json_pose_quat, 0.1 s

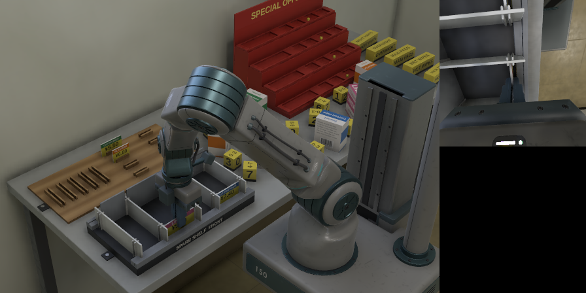R 198 -306 45, 1 0 -100, 1 100 0, 3. Base. Camera 965 612 1115, -57 -58 -58, -72 70 0
{"arm": {"position": [0.198, -0.306, 0.045], "rotation": [0.003, 0.003, 1.000, -0.001], "gripper": 0.003}, "base": [0.000, 0.000, 0.000]}

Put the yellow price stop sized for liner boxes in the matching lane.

{"arm": {"rotation": [0.002, 0.003, 1.000, -0.001], "gripper": 0.020}}
